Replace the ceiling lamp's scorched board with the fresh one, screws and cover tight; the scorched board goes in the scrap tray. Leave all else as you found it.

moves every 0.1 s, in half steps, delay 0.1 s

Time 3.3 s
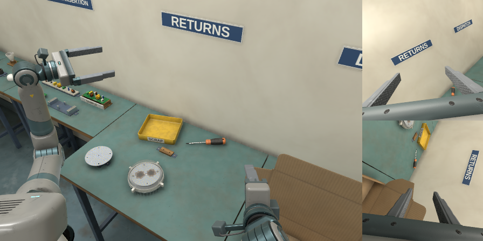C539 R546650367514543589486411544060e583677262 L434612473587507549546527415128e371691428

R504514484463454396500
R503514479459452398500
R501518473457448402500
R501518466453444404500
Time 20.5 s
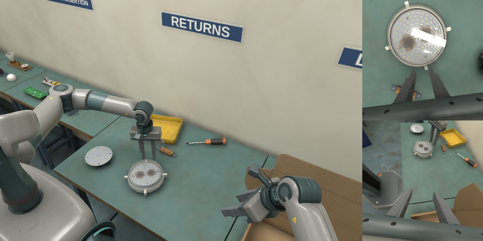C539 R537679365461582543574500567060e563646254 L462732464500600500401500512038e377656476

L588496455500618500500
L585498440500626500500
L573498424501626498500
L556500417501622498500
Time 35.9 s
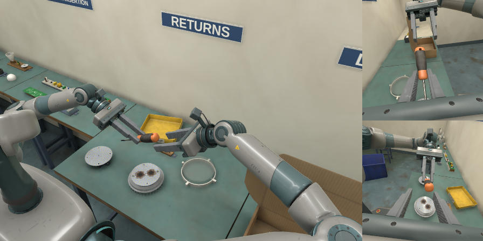C539 R482657413427552544552501586060e574631311 L462670429578545456451500413026e331671468

hold
hold
R499498497502500501500
hold
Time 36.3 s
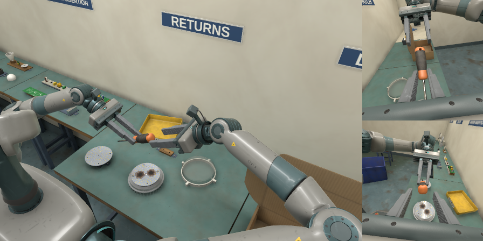C539 R479656416425549544551500586060e574631314 L460669427577544454449500414026e330671468

hold
hold
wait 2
L502498497
hold
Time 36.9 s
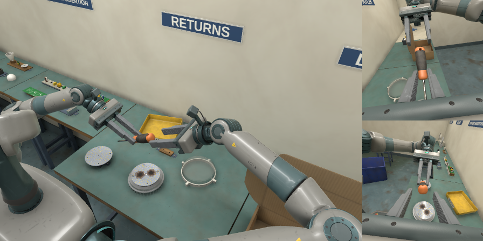C539 R479656416425549544551500586060e574632314 L460669427577544455449500414026e330671468

hold
hold
hold
R480510511e495488525
R459522523e492486546
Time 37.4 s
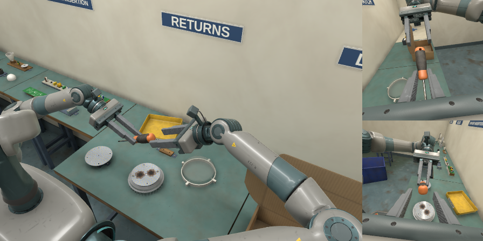C539 R479656416425549544551500586060e574632314 L460669427577544455449500414026e330671468

R440534533
R434540536498500499500
R437538533
R445534528
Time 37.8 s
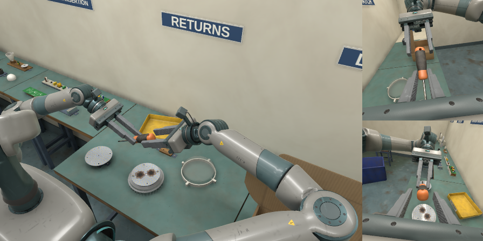C539 R472660420425549544551500586060e573629322 L460669427577544455449500414026e330671468

R465522517501500498500
R480510507
L499498497
R498498496500500500460
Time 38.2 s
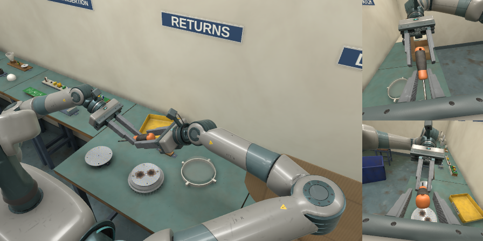C539 R465665425425550544551500586060e571627331 L460669427577544454449500414026e330671468

R499498497500500500460
R501498498500500500460
R499498497500500500467
hold
hold
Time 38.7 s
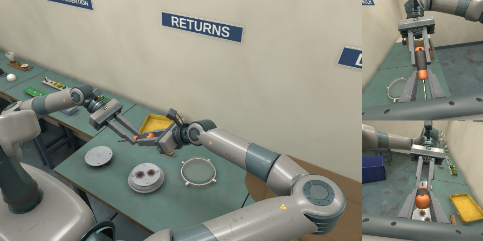C539 R465665425425550544551500586033e571627331 L460669427577544454449500414026e330671468

L499498497500500500530
hold
hold
hold
hold
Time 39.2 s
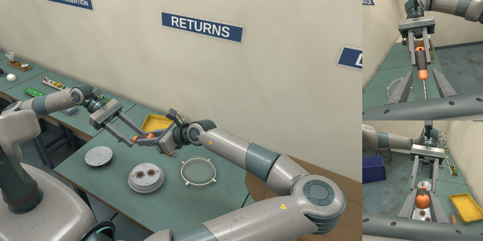C539 R465665424425550544551500586033e571627331 L460669427577544454449499414056e330671468

hold
L481488510
L457476524
L429470545502502501500
L409474559503502502500
L408506572506506506500
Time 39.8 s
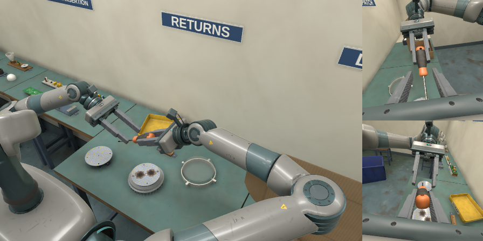C539 R465665424425550544551500586033e571627331 L455666431577544454449500414056e324670466

R498500499504498498500 L417544581508508509500e442492469
R499504502512492486500 L432580583510510515500
R500508504524484470500 L442600582513512517500
R497514510541474448500 L448610579512512519500
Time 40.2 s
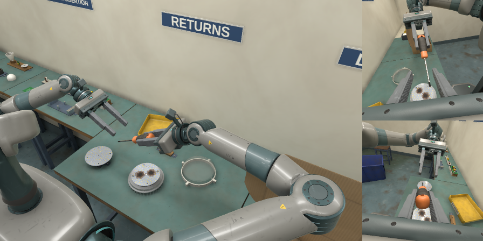C539 R464665425426550544549497587033e570627331 L440671444574549454446501416056e313668460

R494518519551468430500e466424543 L450612580512512519500
R487522532546474427500e452398556 L448612579512512519500
R482522540534490436500 L450612580515512518500
R479520545511516460500 L451610578513512517500
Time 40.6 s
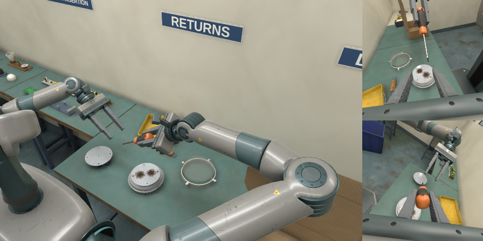C539 R464669428438563547529462588033e566616337 L432689458565559452440501420056e312671459

R478518543493538484500 L453604574513512517500
R480516539479558504500 L461586561510510515500
R481514537474572517500 L472564546509508512500
R483512534471582527500e451490573 L483536525
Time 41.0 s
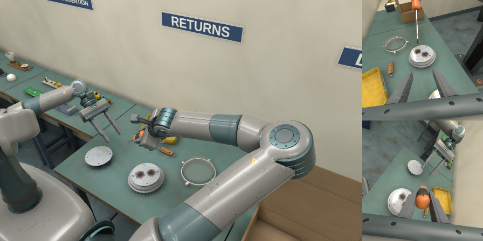C539 R460672436457571555535457583033e555602349 L424707470556568452435500424056e314674459

R483510530469590535500e451496573 L492516509
R484510528468596539500e450498571
R484508523468600544500e449500570
R486510520470602545500e446502566
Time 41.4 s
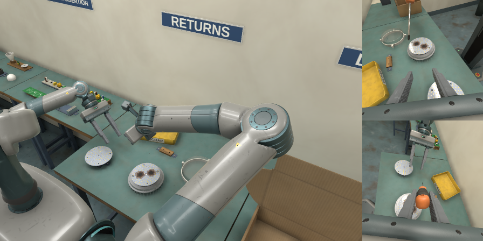C539 R457675441473576559577480561033e547600361 L422712474553570452433500426056e316675460

R487508515470604545500e447500562
R488510509472604546500e447500557
R487508506473604544500e447498553
R487506502473604544500e447496548
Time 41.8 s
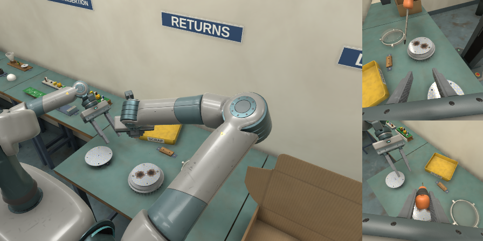C539 R455677445487581557599510508033e538600371 L422712474553571453433500426056e316675460

R488506498472604541500e445494544
R488506493471606539500e447494541
R486504488468606537500e448496539
R483504481465606533500e450496536
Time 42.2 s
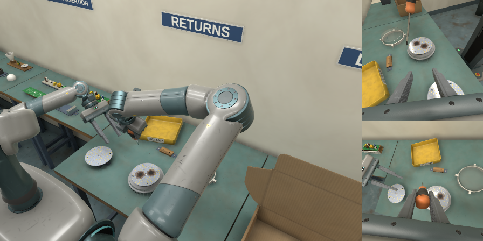C539 R453678445498588547580529448033e529599379 L422712474553571453433500426056e316675460

R481502477462604531500e451498534
R479502472459604527500
R479500468457600524500
R479500465457586519500
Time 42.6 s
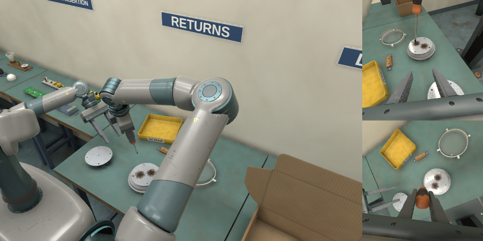C539 R450679442503597525530523407033e520598384 L422712474553571453433500426056e316675460

R481504469461568512500
R488524477474542508500
R495544488
R499558493
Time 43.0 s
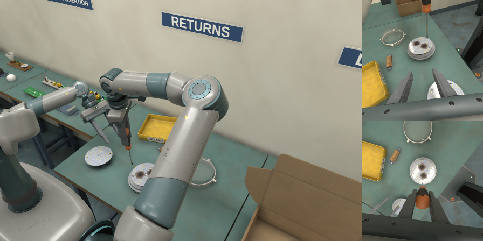C539 R446681438501600502487502401033e515600389 L422712474553571453433500426056e316675460

R500558496
R502540497500500500500
R499520497
hold
